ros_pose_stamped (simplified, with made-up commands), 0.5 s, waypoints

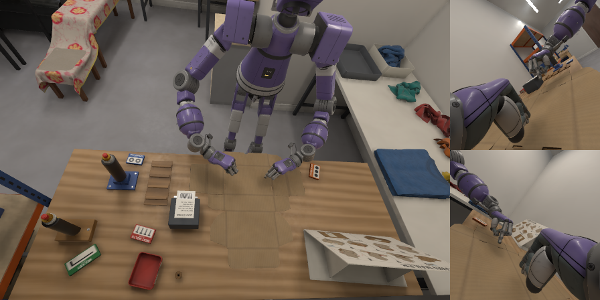R 489 -103 79, 24 54 -81, 33 74 59, 0, tips 21 44 81, 18 48 125, 6 44 74, -10 41 67. L 471 64 46, 34 -48 -81, -47 65 -59, 0, tips 21 -44 81, 17 -48 125, 6 -43 74, -10 -41 66. Base. Camera 922 -210 937, -54 5 -84, -9 99 12
right_pose: {position: {x: 0.4887, y: -0.1029, z: 0.0787}, orientation: {x: 0.198, y: 0.930, z: 0.302, w: 0.064}}
right_gripper: {position: 0.0000}
right_thumb: {thumb_x: 0.0210, thumb_y: 0.0439, thumb_z: 0.0806}
right_index: {index_x: 0.0175, index_y: 0.0483, index_z: 0.1247}
right_middle: {middle_x: 0.0061, middle_y: 0.0439, middle_z: 0.0742}
right_ring: {ring_x: -0.0098, ring_y: 0.0405, ring_z: 0.0665}
left_pose: {position: {x: 0.4712, y: 0.0638, z: 0.0459}, orientation: {x: -0.293, y: 0.905, z: -0.295, w: 0.095}}
left_gripper: {position: 0.0000}
left_thumb: {thumb_x: 0.0214, thumb_y: -0.0442, thumb_z: 0.0808}
left_index: {index_x: 0.0172, index_y: -0.0477, index_z: 0.1245}
left_middle: {middle_x: 0.0059, middle_y: -0.0434, middle_z: 0.0741}
left_ring: {ring_x: -0.0104, ring_y: -0.0405, ring_z: 0.0663}
base: {forward: 0.0000, left: 0.0000, turn_left: 0.000}

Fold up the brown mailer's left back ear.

right_pose: {position: {x: 0.4887, y: -0.1030, z: 0.0510}, orientation: {x: 0.199, y: 0.931, z: 0.301, w: 0.063}}
right_thumb: {thumb_x: 0.0215, thumb_y: 0.0447, thumb_z: 0.0804}
right_index: {index_x: 0.0173, index_y: 0.0491, index_z: 0.1249}
right_middle: {middle_x: 0.0061, middle_y: 0.0438, middle_z: 0.0745}
right_ring: {ring_x: -0.0098, ring_y: 0.0405, ring_z: 0.0664}
left_pose: {position: {x: 0.4707, y: 0.0634, z: 0.0363}, orientation: {x: -0.293, y: 0.904, z: -0.295, w: 0.096}}
left_thumb: {thumb_x: 0.0213, thumb_y: -0.0442, thumb_z: 0.0807}
left_index: {index_x: 0.0172, index_y: -0.0478, index_z: 0.1241}
left_middle: {middle_x: 0.0060, middle_y: -0.0437, middle_z: 0.0755}
left_ring: {ring_x: -0.0104, ring_y: -0.0405, ring_z: 0.0662}
base: {forward: 0.0004, left: -0.0002, turn_left: 0.001}
